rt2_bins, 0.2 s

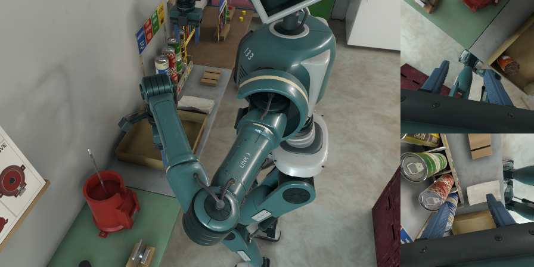R 390 -266 1049, 1 0 -100, -100 4 -1, 65. L 294 297 1045, 1 0 -100, 40 -92 0, 61. Base. Camera 50 829 1692, 19 -68 -71, -97 -24 -3

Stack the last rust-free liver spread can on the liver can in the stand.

0 95 129 128 128 128 128 104 128 128 128 128 128 128 113 128 128 128
